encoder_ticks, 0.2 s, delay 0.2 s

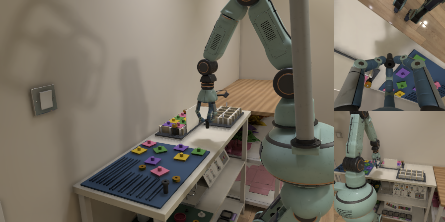R joints 7 14 132 3 27 -101, 336 -38 125, 0 1 -100, -4 100 1, 21, tips 0 -17 146, 16 10 146, -16 9 146. Torso joints 286. Base. Camera -110 1157 537, 47 -84 -28, -88 -48 -4
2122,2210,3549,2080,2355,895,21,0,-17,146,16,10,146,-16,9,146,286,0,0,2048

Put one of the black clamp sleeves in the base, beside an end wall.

2288,2241,3472,2100,2404,713,6,0,-5,141,1,1,138,-1,0,138,286,0,0,2048
